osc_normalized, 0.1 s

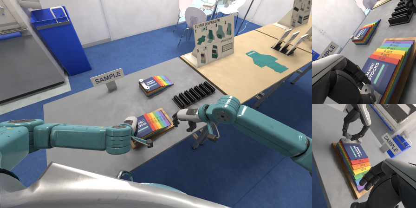R 393 -43 118, 0 0 -100, 33 94 0, 39, tips 15 20 124, 21 74 126, 4 74 125. L 326 163 98, 1 0 -100, -96 -28 0, 18, tips 15 -29 124, 21 -62 125, 4 -63 125. Base. Camera 104 17 637, 60 13 -79, 21 -98 0

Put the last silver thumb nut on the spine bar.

[0.000, 0.004, -0.001, 0.000, 0.000, 0.000, 0.17, 0.000, 0.000, 0.000, 0.000, 0.000, 0.000, 0.000, 0.000, 0.000, 0.000, 0.000, 0.000, 0.000, 0.000, 0.000, 0.93, 0.000, 0.000, 0.000, 0.000, 0.000, 0.000, 0.000, 0.000, 0.000, 0.000, 0.000, 0.000]
